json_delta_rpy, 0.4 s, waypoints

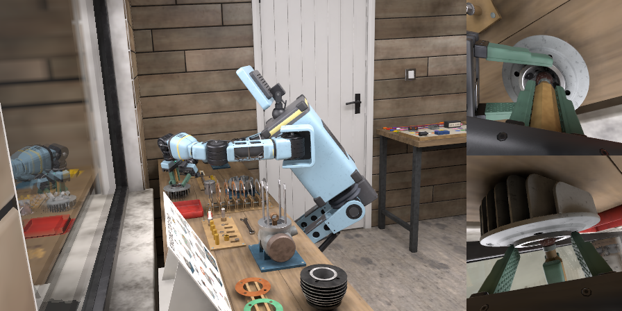R 673 116 64, 30 79 -53, -94 35 0, 69. L 674 134 87, -5 -23 -97, 35 91 -23, 25. Base. Camera 50 2115 672, 16 -96 -23, -99 -15 -6

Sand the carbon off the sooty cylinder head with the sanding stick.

{"right": {"position": {"x": -0.7, "y": 0.4, "z": -12.5}, "rotation": {"roll": -1.2, "pitch": 0.8, "yaw": 0.5}, "grip": 0.53}, "left": {"position": {"x": 7.8, "y": -11.4, "z": -4.0}, "rotation": {"roll": 0.4, "pitch": 0.6, "yaw": -0.1}, "grip": 0.00}, "base": {"forward": 0.1, "left": 0.0, "turn_left": 0.0}}
